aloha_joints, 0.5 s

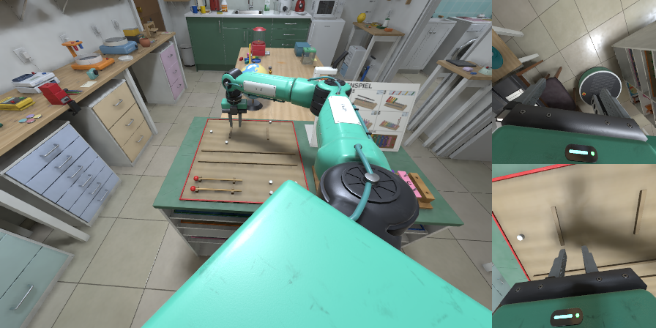R joints 81 64 -84 78 -93 87 62, 628 -529 89, -1 0 -100, -75 -66 1, 31. L joints -6 115 18 114 117 -90 29, 442 446 318, 0 0 -100, 0 -100 0, 110. Torso joints 570. Base. Head -46 48. Camera 108 -57 579, 46 -48 -75, -72 -69 0
[-0.106, 2.000, 0.320, 1.989, 2.040, -1.570, 0.512, 1.00, 1.413, 1.109, -1.471, 1.356, -1.628, 1.522, 1.089, 0.28, 0.570, 0.000, 0.000, 0.000, -0.808, 0.840]

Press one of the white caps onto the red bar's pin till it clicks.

[-0.103, 1.998, 0.319, 1.991, 2.040, -1.571, 0.513, 1.00, 1.412, 0.808, -1.464, 0.988, -1.660, 1.500, 1.090, 0.28, 0.570, 0.000, 0.000, 0.000, -0.808, 0.840]
